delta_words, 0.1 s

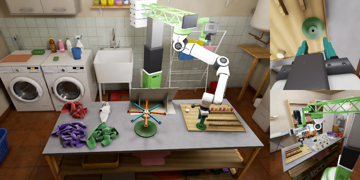R 544 992 1034, 0 100 0, -7 0 -100, 48. Base. Camera 1074, 0 56 83, 100 0 0

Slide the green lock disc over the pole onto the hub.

R right 17 down 19 away 1 tipaway 0 B500500500
